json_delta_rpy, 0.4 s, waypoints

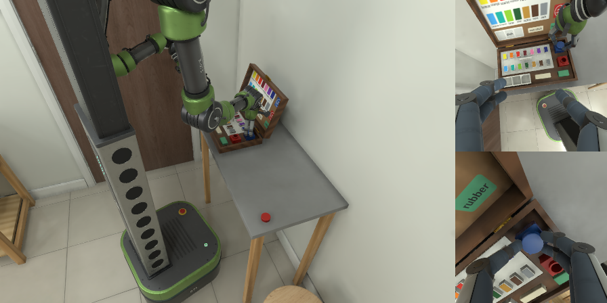R 483 -39 858, -3 -2 -100, -76 -65 3, 27, tips 0 -21 144, 12 23 146, -12 22 146. L 333 154 1059, 48 -14 -87, -47 -88 -12, 78, tips 0 48 145, 12 -47 147, -12 -47 146. Base. Camera -225 -820 1700, 43 59 -68, 81 -58 2

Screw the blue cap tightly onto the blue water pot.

{"right": {"position": {"x": 0.3, "y": 0.2, "z": -0.4}, "rotation": {"roll": 0.0, "pitch": -0.1, "yaw": -0.4}, "grip": 0.25, "thumb": {"thumb_x": 0.0, "thumb_y": -3.0, "thumb_z": 0.4}, "index": {"index_x": 0.0, "index_y": 3.5, "index_z": 0.1}, "middle": {"middle_x": 0.0, "middle_y": 2.8, "middle_z": 0.2}}, "left": {"position": {"x": 0.2, "y": 0.2, "z": -0.1}, "thumb": {"thumb_x": 0.0, "thumb_y": 0.3, "thumb_z": 0.0}, "index": {"index_x": 0.0, "index_y": 0.2, "index_z": 0.0}, "middle": {"middle_x": 0.0, "middle_y": -0.3, "middle_z": 0.0}}, "base": {"forward": 0.0, "left": 0.1, "turn_left": 0.0}}
